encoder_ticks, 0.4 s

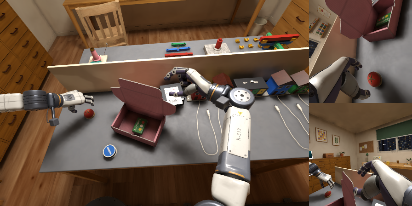R joints 112 43 -121 45 17 74 133, 672 -266 293, -12 85 -52, 70 44 56, 42, tips 15 18 124, 24 75 126, 6 75 125, -10 40 66, -22 39 60. L joints 123 44 -124 109 78 -44 27, 588 169 86, 18 21 -96, -76 64 0, 72, tips 15 -3 125, 24 -90 126, 7 -90 126, -10 -40 66, -21 -39 60. Torso joints 527. Base. Camera 335 -335 696, 51 21 -83, 30 -95 -5
3325,2542,668,2559,2245,2886,3558,42,15,18,124,24,75,126,6,75,125,-10,40,66,-22,39,60,3451,2549,634,3287,2936,1545,2351,72,15,-3,125,24,-90,126,7,-90,126,-10,-40,66,-21,-39,60,527,0,0,2048

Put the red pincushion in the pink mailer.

3325,2542,668,2559,2245,2886,3558,42,15,18,124,24,76,126,6,75,125,-10,40,65,-22,39,60,3380,2557,646,3297,2842,1556,2402,72,15,-3,125,24,-90,126,7,-91,126,-10,-40,65,-21,-39,60,527,0,0,2048
